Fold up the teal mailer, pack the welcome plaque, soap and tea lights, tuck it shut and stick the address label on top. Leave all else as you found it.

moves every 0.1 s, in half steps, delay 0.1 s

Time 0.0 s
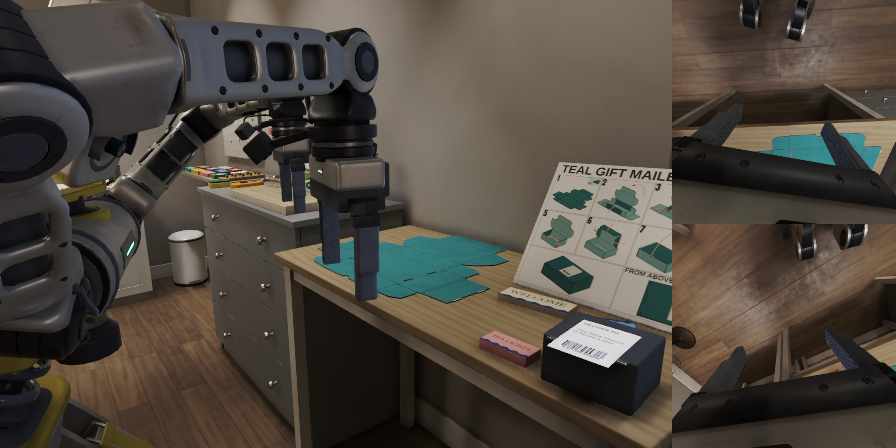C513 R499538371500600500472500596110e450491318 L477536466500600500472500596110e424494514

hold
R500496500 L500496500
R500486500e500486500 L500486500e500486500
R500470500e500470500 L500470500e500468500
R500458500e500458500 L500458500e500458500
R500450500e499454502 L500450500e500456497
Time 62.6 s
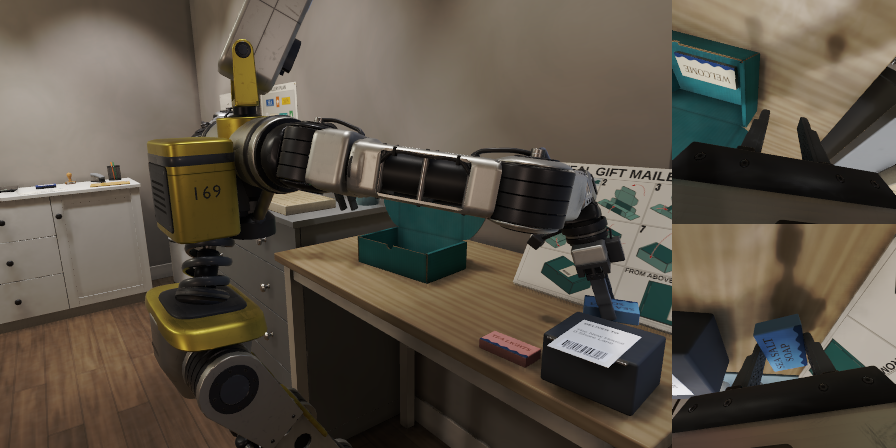C513 R612580434528595484551500586051e554519385 L506560572527596504440513579040e422499588

hold
R473494538
R447488574500502500500
R438482591501504498500e520498541
R439482590503506500500
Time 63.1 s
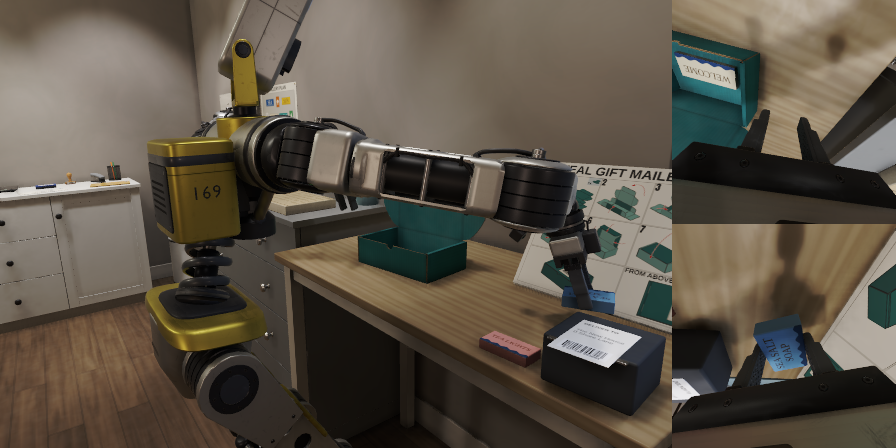C513 R605579444528595483552499585051e555520388 L506560572527596504440513579040e422499588

R439482587502506501500
R439482587502506501500
R440480588502506501500
R440480588502506501500
R440480588503506500500
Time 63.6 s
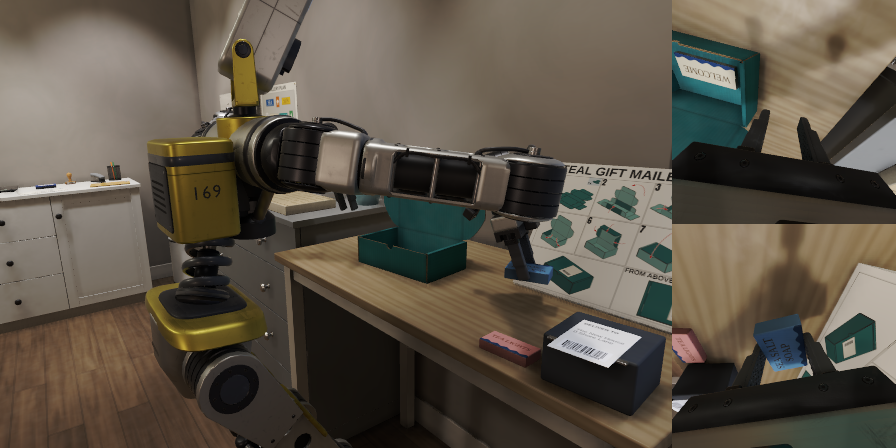C513 R589574468527595483557498582051e561520404 L506560572527596504440513579040e422499588

R439480587503508500500
R440480588502508501500e505488586
R440482588502508501500e502472593
R440484588502510501500e496462594
R440486588502510501500e488464597
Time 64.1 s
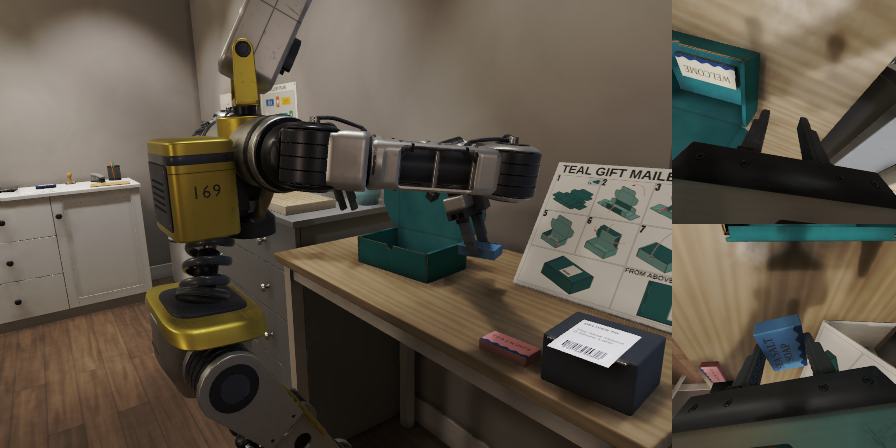C513 R572569492525595483563497577051e563518427 L506560572527596504440513579040e422499588

R442488590500512500500e478470600
R442492590498514499500e468470605
R442498590497516500500e458474604
R444502589497518500500
R452522577497516500500
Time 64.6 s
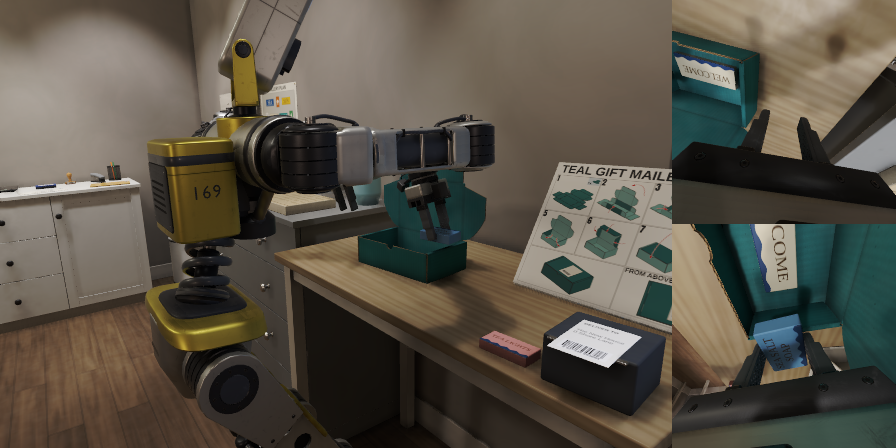C513 R556567516522595478573499568051e556510454 L506560572527596504440513579040e422499588

R462548560499512502500
R480570536500506500500
R492580512
R500566500
R501540498
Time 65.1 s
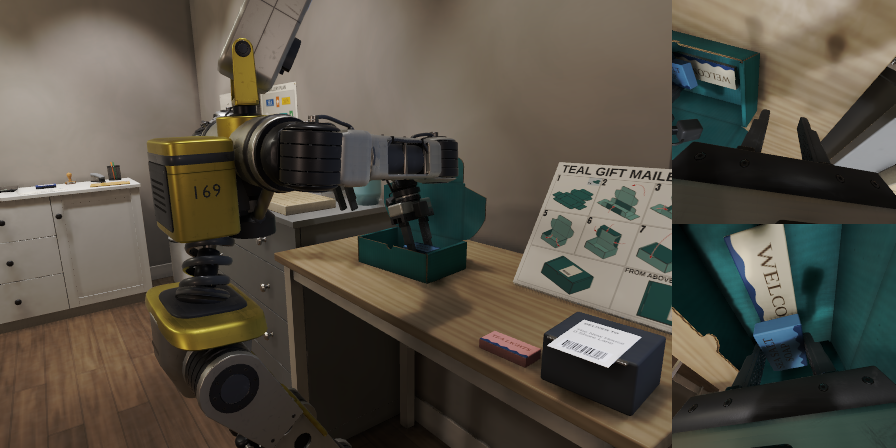C513 R549582527520595474578500562051e545517470 L506560572527596504440513579040e422499588

R500516500
R500504500500500500510
R500500500
hold
hold
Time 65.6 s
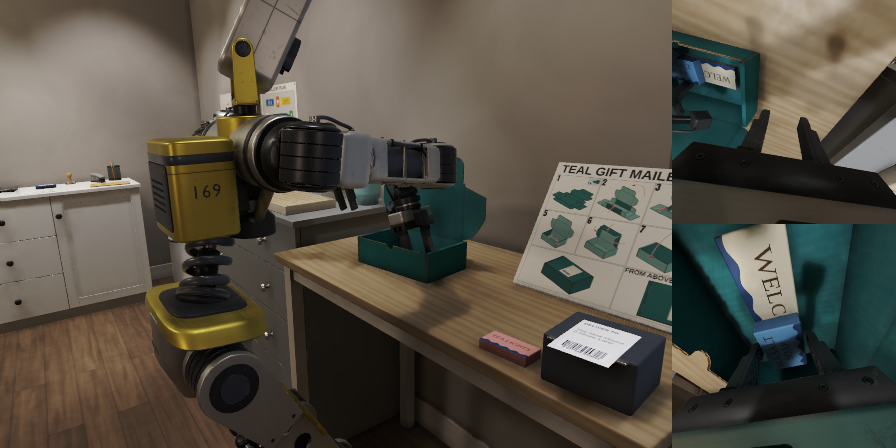C513 R550586527520595475578500562061e544520470 L506560572527596504440513579040e422499588

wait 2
R500456500
R502416494
R505412470504500501500
R508438444505502504500
R514466420506502505500
